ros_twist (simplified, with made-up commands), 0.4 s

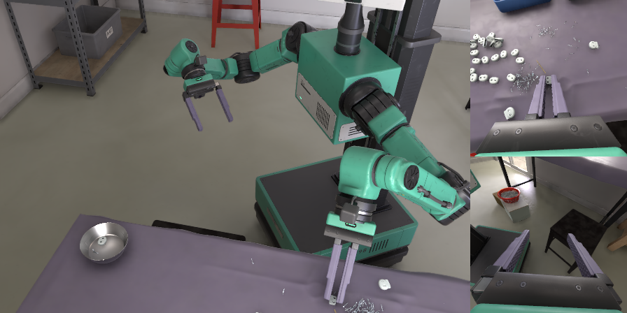R 401 -55 641, -11 85 -52, 99 12 -2, 80. L 371 561 695, 41 51 -76, 78 -62 1, 11. Camera 676 917 1402, -24 -71 -66, -94 33 0

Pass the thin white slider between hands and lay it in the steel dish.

right_twist: {linear: {x: 0.007, y: 0.018, z: 0.006}, angular: {x: 0.02, y: 0.00, z: -0.02}}
right_gripper: {position: 0.080}
left_twist: {linear: {x: 0.008, y: -0.007, z: 0.000}, angular: {x: 0.01, y: 0.00, z: 0.02}}
left_gripper: {position: 0.008}
